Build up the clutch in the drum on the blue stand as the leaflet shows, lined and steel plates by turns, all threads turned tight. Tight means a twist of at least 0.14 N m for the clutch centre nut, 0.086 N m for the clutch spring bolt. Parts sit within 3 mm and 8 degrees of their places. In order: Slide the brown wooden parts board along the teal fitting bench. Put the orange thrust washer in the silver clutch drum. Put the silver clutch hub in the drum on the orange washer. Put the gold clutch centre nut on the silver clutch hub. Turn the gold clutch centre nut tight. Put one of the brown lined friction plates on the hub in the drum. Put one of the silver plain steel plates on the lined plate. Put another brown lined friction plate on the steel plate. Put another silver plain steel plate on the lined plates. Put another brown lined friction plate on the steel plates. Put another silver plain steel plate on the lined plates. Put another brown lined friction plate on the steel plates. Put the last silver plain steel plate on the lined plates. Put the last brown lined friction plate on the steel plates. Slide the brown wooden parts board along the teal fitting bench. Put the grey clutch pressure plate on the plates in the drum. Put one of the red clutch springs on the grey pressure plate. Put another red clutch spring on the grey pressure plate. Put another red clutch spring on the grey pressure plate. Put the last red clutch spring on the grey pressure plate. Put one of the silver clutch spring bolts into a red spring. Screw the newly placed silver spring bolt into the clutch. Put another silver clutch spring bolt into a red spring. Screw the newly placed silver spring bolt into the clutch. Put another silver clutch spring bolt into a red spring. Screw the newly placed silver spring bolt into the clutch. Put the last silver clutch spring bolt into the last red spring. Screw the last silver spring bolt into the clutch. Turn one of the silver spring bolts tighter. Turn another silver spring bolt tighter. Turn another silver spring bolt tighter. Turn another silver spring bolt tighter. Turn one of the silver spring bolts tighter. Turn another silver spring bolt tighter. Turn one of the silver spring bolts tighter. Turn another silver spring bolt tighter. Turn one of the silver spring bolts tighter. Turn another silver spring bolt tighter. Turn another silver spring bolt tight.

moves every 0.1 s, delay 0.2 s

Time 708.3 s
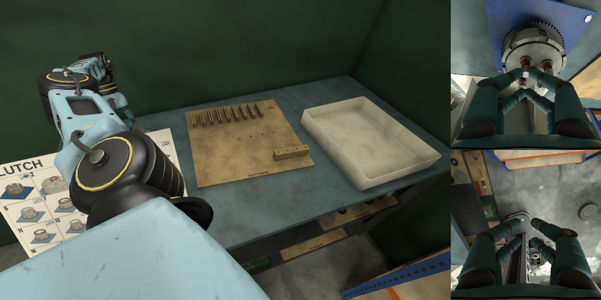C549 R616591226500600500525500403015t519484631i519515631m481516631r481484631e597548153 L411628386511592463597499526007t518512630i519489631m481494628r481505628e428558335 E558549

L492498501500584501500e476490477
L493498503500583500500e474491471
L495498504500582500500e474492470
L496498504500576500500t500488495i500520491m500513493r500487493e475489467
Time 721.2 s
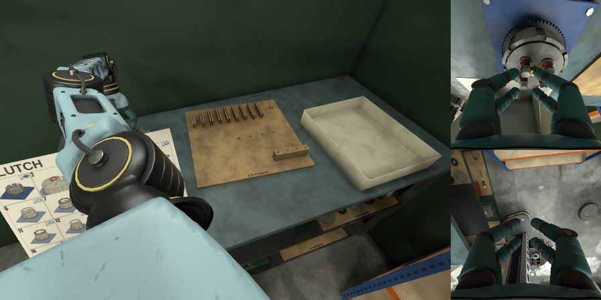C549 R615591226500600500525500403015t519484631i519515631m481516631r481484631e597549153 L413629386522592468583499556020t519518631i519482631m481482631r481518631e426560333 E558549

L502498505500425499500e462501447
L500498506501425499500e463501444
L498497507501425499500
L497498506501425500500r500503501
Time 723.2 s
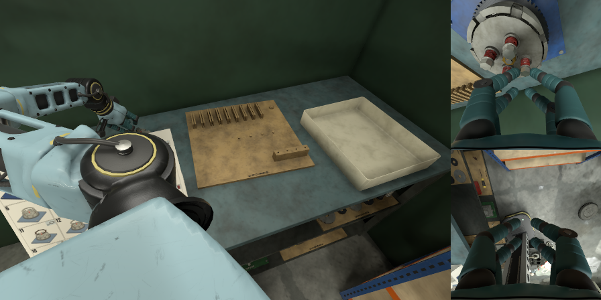C549 R616591227500600500525500403015t519484631i519515631m481516631r481484631e597549153 L411629393507592539402499519010t519512631i519486630m481482630r481504630e407547302 E558549

Lt500478487i500533480m500527484r500476482
Lt500478488
Lr500477483
L501499498500504500500
L502499497500521500500
L503499497500540500500
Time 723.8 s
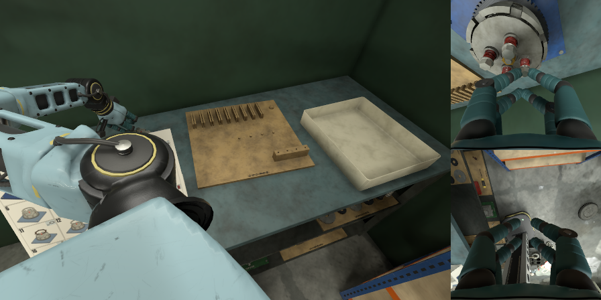C549 R616591227500600500525500403015t519484631i519515631m481516631r481484631e597549153 L411629393507592539402499520006t519510630i519487630m481489628r481499627e407547302 E558549

L504499496500554500500e501533506
Re500499500 L505499495500562500500
L504499493500564500500e509526523
L503499493500566499500e514520533
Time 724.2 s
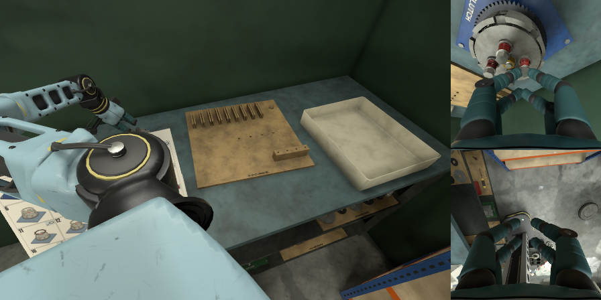C549 R615591227500600500525500403015t519484631i519515631m481516631r481484631e597548153 L412629393524592530422500562006t519510630i519487630m481489628r481499627e407554303 E558549

L502499492501566499500e517515539
L501499492501566500500e521510544
L500499491501565500500e525506544
L499499492500561500500e528503543
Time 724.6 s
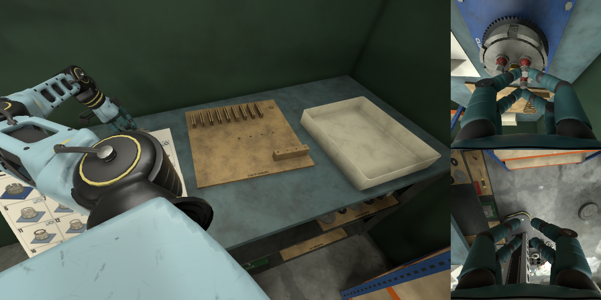C549 R615591227500600500525500403015t519484631i519515631m481516631r481484631e597548153 L414629390539592508480500598006t519510630i519487630m481489628r481499627e412560314 E558549

L498499494500544500500
hold
hold
hold
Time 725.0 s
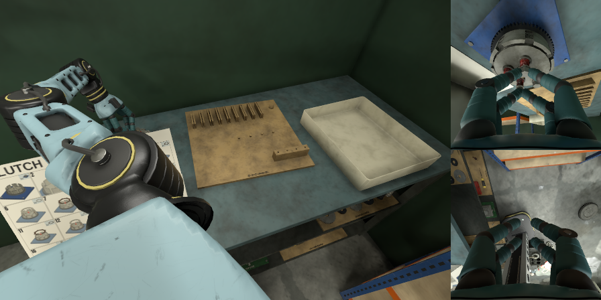C549 R615591226500600500525500403015t519484631i519515631m481516631r481484631e596548153 L414629388538592487533499595006t519510630i519487630m481489628r481499627e418561325 E558549

hold
L498499498
L498499498500502501500
L498499497500507501500
L498499497500512501500
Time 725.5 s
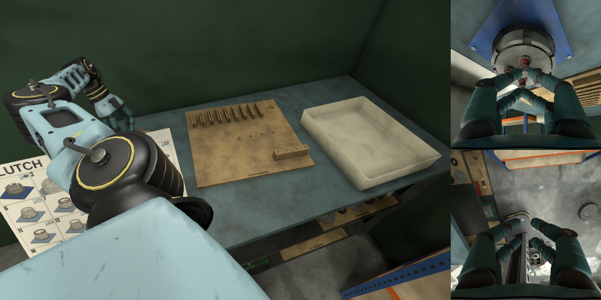C549 R615591226500600500525500403015t519484631i519515631m481516631r481484631e596548153 L414629388537592486536499593006t519510630i519487630m481489628r481499627e419561326 E558549

L497499497500516501500
L497499497500517501500
L497499497500513500500
hold
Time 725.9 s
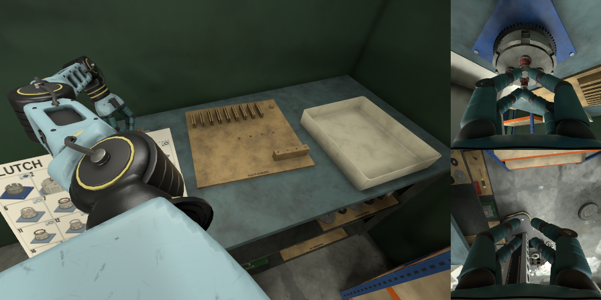C549 R615591226500600500525500403015t519484631i519515631m481516631r481484631e596548153 L414629388535592482547500588006t519510630i519487630m481489628r481499627e421561328 E558549

hold
hold
hold
L498500498501501501500
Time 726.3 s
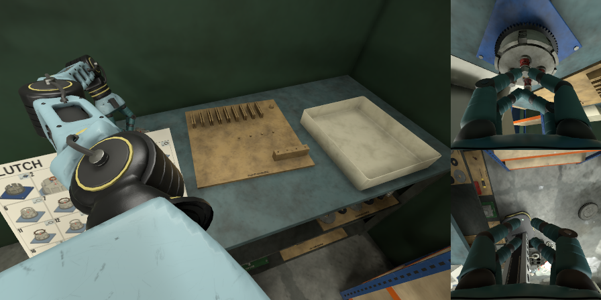C549 R615591226500600500525500403015t519484631i519515631m481516631r481484631e596548153 L414629387534592478555499584006t519510630i519487630m481489628r481499627e422561330 E558549

L498500498501505501500i501533478
L497500497501510501500
L497500497500514501500
L497499497500515501500
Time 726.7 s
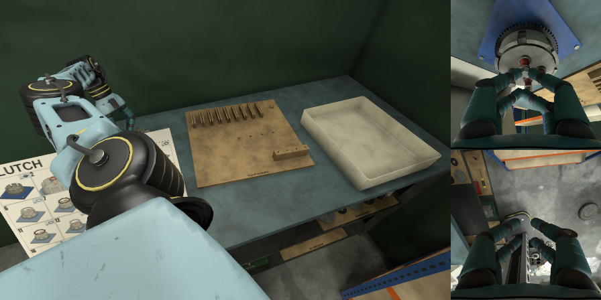C549 R615591226500600500525500403015t519484631i519515631m481516631r481484631e596548153 L414629387533592478558499581006t519510630i519487630m481489628r481499627e423561330 E558549

L497499498500512501500
hold
hold
hold
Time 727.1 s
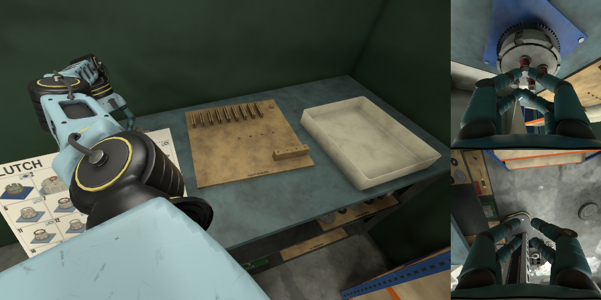C549 R615591226500600500525500403015t519484631i519515631m481516631r481484631e596548153 L413629387529592473569499573006t519510630i519487630m481489628r481499627e425560332 E558549

hold
hold
L498500498500505501500
L497500498500511501500
L497500498500516501500
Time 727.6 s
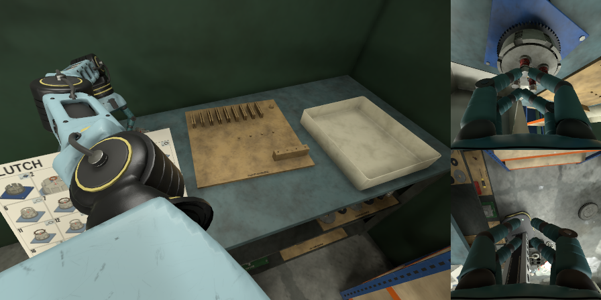C549 R615591226500600500525500403015t519484631i519515631m481516631r481484631e596548153 L413629387528592472571499570006t519510630i519487630m481489628r481499627e425560333 E558549

L496500498500518500500i501533478
Li501533478
L497499498501508500500i501533478
Li501533478
